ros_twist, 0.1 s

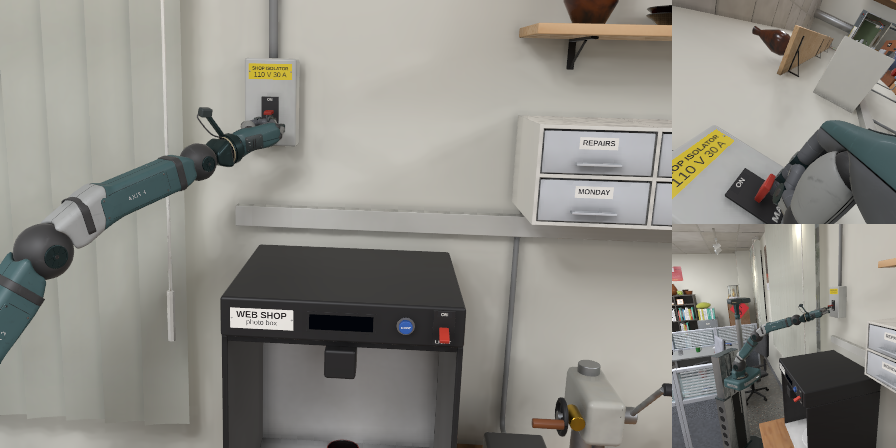R 813 116 1687, 68 67 30, 70 -71 1, 0, tips 21 44 81, 18 46 124, 6 44 74. Camera -146 -1231 1814, 64 74 -22, 76 -65 2

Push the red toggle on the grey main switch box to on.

twist: {linear: {x: -0.003, y: -0.003, z: 0.009}, angular: {x: 0.00, y: 0.00, z: 0.00}}
gripper: {position: 0.000}
thumb: {thumb_x: 0.000, thumb_y: 0.000, thumb_z: 0.000}
index: {index_x: 0.000, index_y: 0.000, index_z: 0.000}
middle: {middle_x: 0.000, middle_y: 0.000, middle_z: 0.000}
